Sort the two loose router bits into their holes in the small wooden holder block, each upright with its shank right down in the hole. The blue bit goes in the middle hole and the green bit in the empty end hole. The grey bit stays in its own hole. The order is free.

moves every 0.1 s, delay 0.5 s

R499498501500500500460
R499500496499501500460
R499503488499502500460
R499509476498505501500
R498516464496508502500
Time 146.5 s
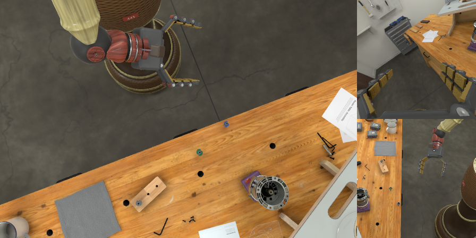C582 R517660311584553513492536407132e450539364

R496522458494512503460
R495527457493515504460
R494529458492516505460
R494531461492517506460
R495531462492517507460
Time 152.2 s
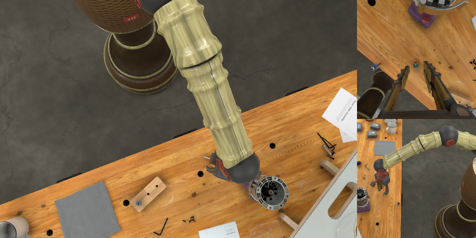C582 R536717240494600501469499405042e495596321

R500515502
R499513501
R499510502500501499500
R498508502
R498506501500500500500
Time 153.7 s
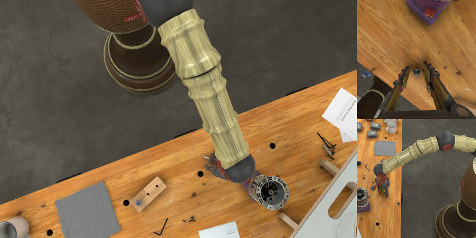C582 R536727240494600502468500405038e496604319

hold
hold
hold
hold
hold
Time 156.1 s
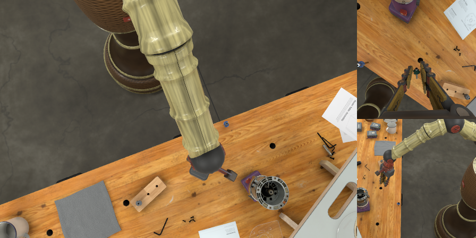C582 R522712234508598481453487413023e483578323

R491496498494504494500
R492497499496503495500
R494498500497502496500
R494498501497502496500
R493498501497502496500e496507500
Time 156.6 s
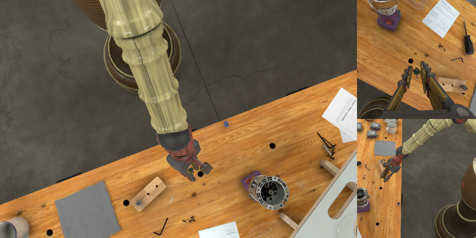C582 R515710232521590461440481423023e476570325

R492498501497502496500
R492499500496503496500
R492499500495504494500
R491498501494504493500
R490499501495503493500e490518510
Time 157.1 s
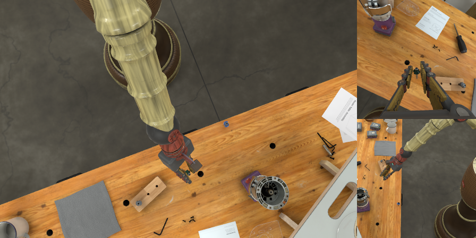C582 R512710230526585454434481428023e472570327

R488500500494504491500
R486500496492506488500
R483499496490506486500
R481497496489506485500e484528510
R481498496489506484500
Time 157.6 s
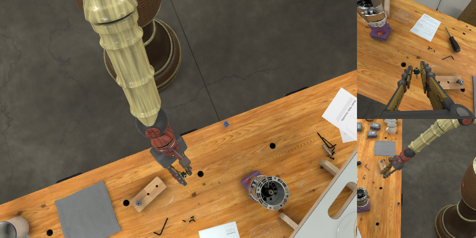C582 R508709229531578446428482433023e467576334

R480500493489506484500
R479500492490505484500
R478500493491504485500
R476501493493503488500
R476502492495502492500
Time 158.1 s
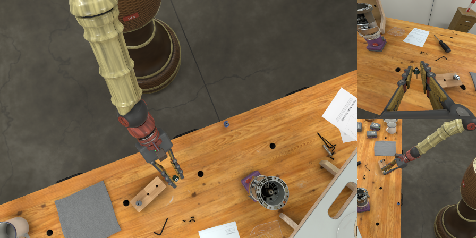C582 R500708226541559431419490443023e458589343

R481504493498501496500
R489507496
R496505499
hold
hold
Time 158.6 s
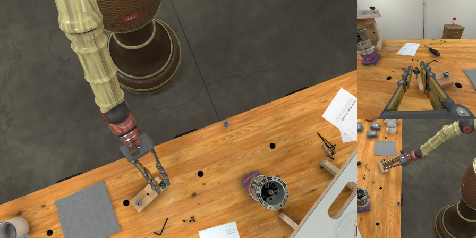C582 R488709221548537420414502450023e450600342

hold
hold
R500499501
hold
hold
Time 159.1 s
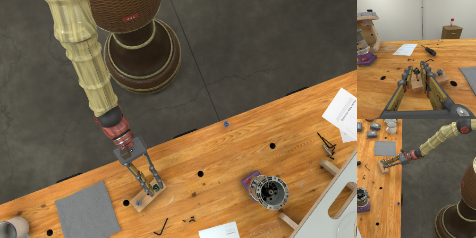C582 R484712219548535419413504450023e447604339

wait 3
R501498501
hold
hold
R500498502499500499500
hold
R500498501500500500500
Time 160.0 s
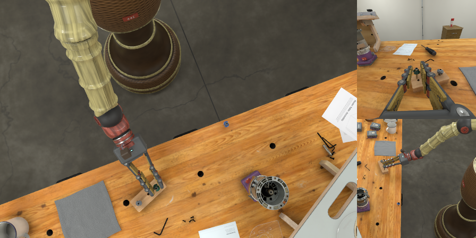C582 R484712219548535420413504450023e447604339

R499499500
R497500501
R496501501
R497500500
hold
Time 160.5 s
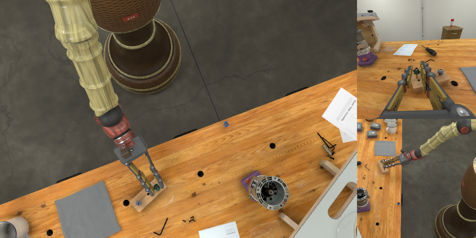C582 R484712220548534419413504450023e447605339

R500498501
hold
hold
R500499502
R500500502
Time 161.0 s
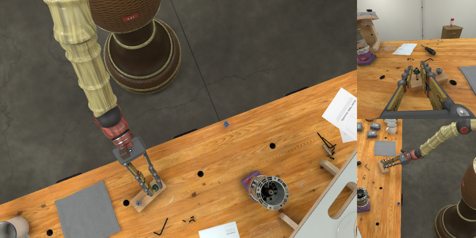C582 R483713219548535419413504450023e447605339

R500501502
R500501502
R500501501
R500501501
R500501501
R500502502
R500501501
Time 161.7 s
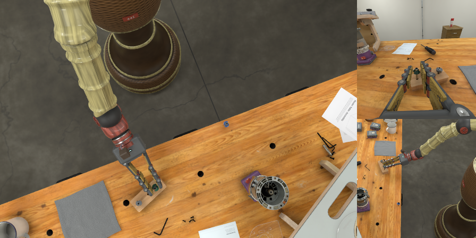C582 R483714219548535419413504450023e447606339

R500502502
R500503502
R500504501
R500502501
R500500501
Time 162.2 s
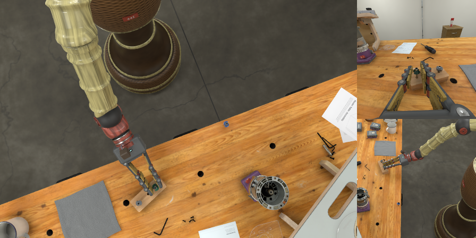C582 R483715219548535419413504450023e447607338

hold
hold
R500498501500500500510
R500498501500500500506
hold
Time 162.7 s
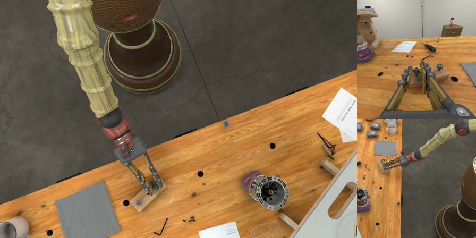C582 R483718219548535419413504450023e447609337

hold
hold
hold
hold
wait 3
R500491504
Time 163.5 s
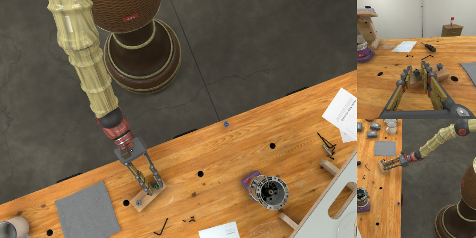C582 R483718219548535419413504450029e447609337

R501483508500499500513
R509480519501498501500
R520483529503496503500
R531488535504495504500
R536492536505493504500
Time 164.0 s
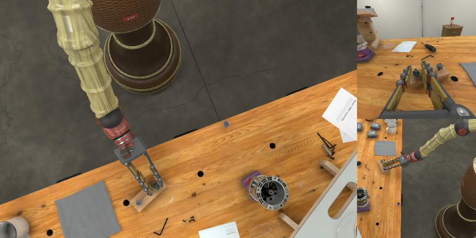C582 R483718219548535419413504450029e447609337

R538496538506492505500
R537496537506491506500
R537497537507491506500
R537497537507491506500
R537498537506491506500
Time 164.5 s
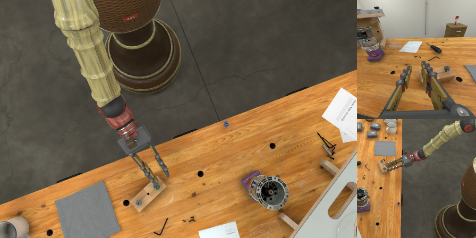C582 R490710230550539423416503446031e450598344

R538498536506491507500
R538499536505491506500
R537499535505492506500
R534501534504493505500
R532498529503494504500
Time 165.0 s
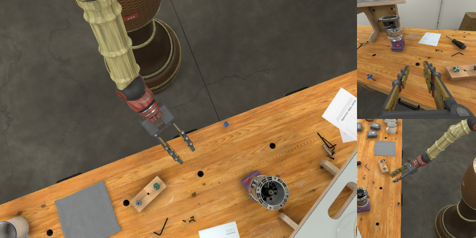C582 R510709249556553436424501435042e458587352

R526501525503496503500
R521501519502497501500
R514503512
R508502506
R503501503
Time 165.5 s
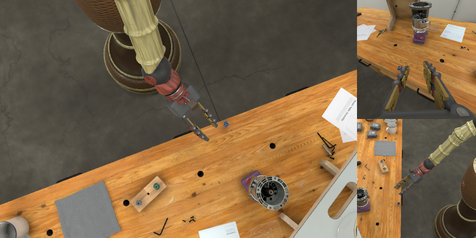C582 R530710268557564448434499425042e467579359

hold
hold
hold
hold
hold
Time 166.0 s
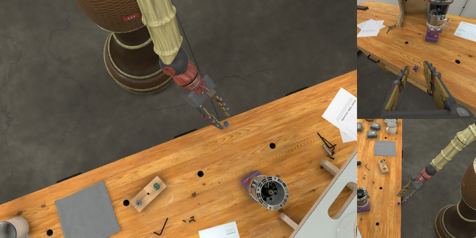C582 R541712276557567453437499422042e472579362

R498498499
hold
R498498500
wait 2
R502503499500500500492
R506508497
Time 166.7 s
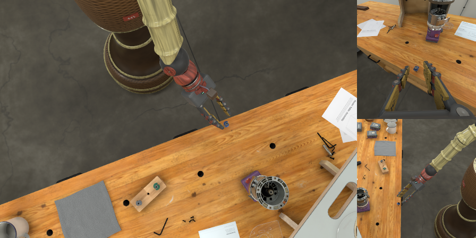C582 R541712276558567453437499422042e472579361

R508512496
R508513495
R506511496
R504508497
R502505498
R501503499
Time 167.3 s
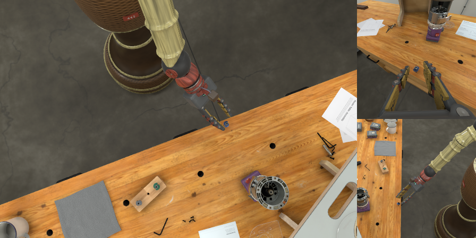C582 R543715275557567453437500422042e473581360

hold
hold
R499498501500500499478
hold
hold
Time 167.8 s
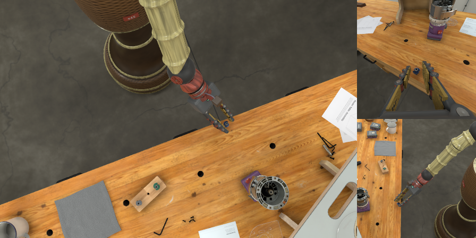C582 R546721273557567453437500422034e476587357

hold
hold
hold
hold
hold
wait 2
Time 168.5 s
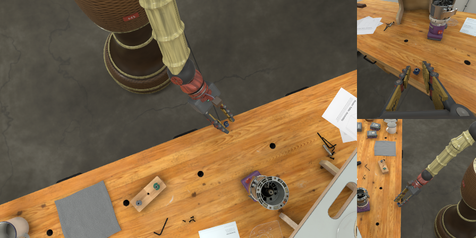C582 R546721273558567453437500422034e476588357

hold
hold
R498490500
R495482497
R485474489500501500500
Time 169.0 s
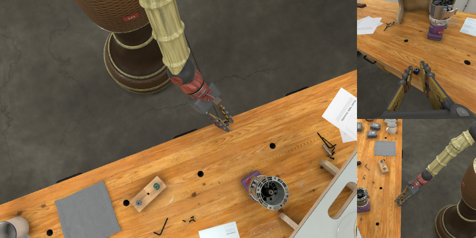C582 R546721273558567453437500422022e476588357

R475473479500502500500
R466477471500503500500
R462482467500503500500
R460486466500504500500
R460488465500504500500
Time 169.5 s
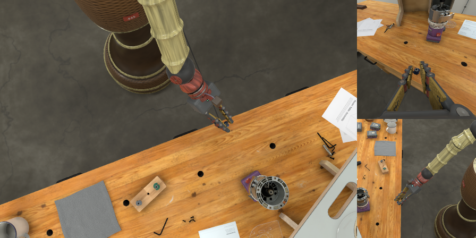C582 R545716272558567453437500422021e476585357

R459489466500504500500
R459490466500505500500
R459491465500505500500
R459493465499505500500
R459494465499504500500
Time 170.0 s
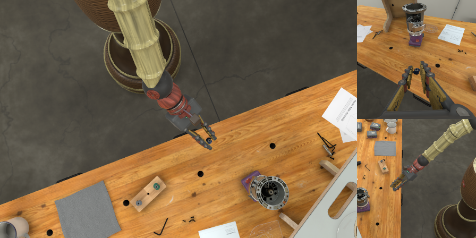C582 R527707255555567450433500426021e467578351

R460495465500504500500
R460496465500504500500
R460499466500504500500
R462501468499504500500
R465504471
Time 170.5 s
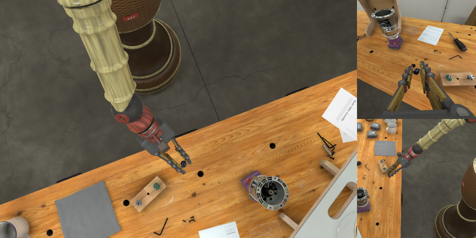C582 R503703234551566446427500432021e456577339

R473509478499502501500
R482513485
R492513493499502500500
R498509499
R501503502
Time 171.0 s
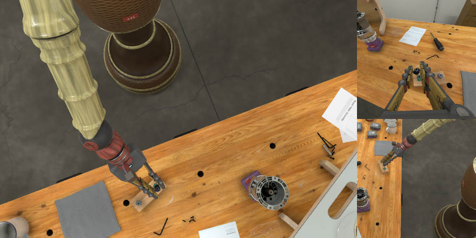C582 R484703217549567443423501436021e448580330

R501499502
hold
hold
hold
hold
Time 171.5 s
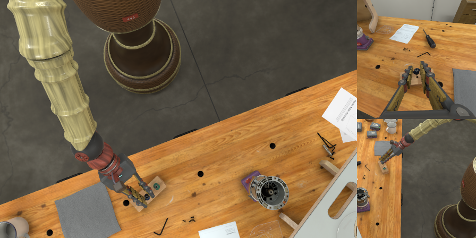C582 R477710211547566442422501437021e444588325

hold
R502498503
R503498503
hold
hold
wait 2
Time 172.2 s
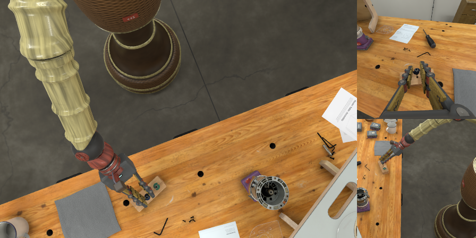C582 R478710211547566442422500437021e444588325

R498500502
R497501503
R497502503
R498503502
R500503501
R501502501
R501501502
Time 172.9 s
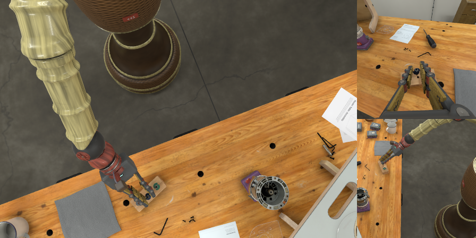C582 R478710212547566442422500437021e444588325

R500501502
R500501502
hold
R500500502
R501501501
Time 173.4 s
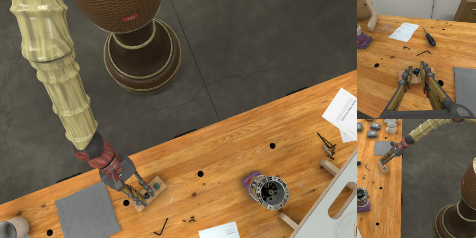C582 R477713212547566442422500437021e444590324

R501502501
R501502501
R500503502
R500503502
R500503502500500500500
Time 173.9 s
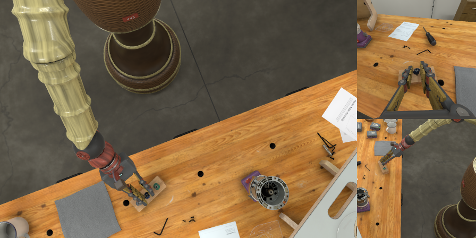C582 R477714212547566442422500437021e444591324

hold
hold
R501498501
hold
hold
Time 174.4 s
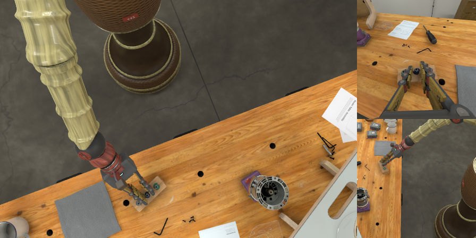C582 R477717212547566442422500437021e444593323

hold
R500498502500500500510
R500498502500500500506
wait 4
R500496502
R499490504
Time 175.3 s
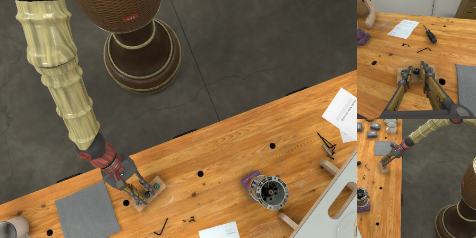C582 R477718212547566442422501437021e444594323

R496482507500500500540
R493473512500500500540
R490468515500500500540
R488467517500499500540
R489472517500499500540
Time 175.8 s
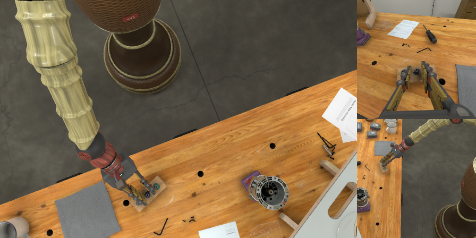C582 R477717212547566442422501437028e444593323

R490477515500500500540
R492484512501500500535
R495488508
R498493506
R499496504
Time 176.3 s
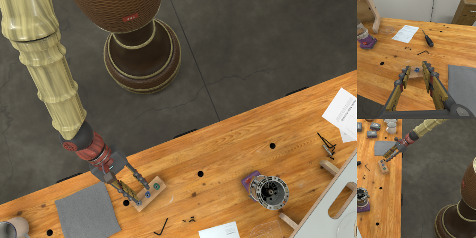C582 R471703218547566442422500437040e441581330

hold
hold
hold
hold
hold
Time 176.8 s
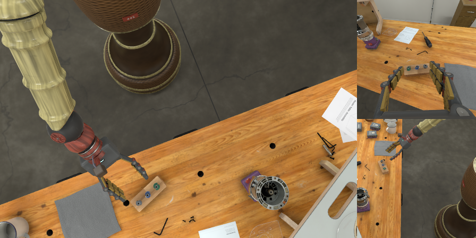C582 R468697223547566442422501437079e439574334

hold
hold
hold
hold
hold
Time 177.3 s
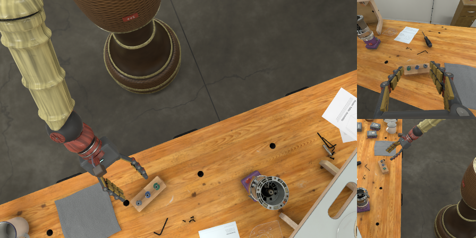C582 R468697223547567442422501437079e439574335

hold
hold
hold
hold
hold
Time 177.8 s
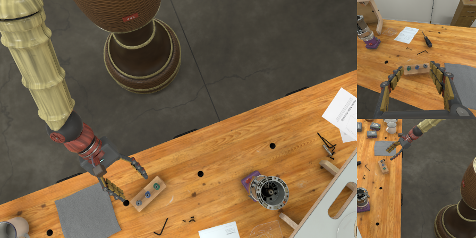C582 R468696223547567442422501437079e439574335

done
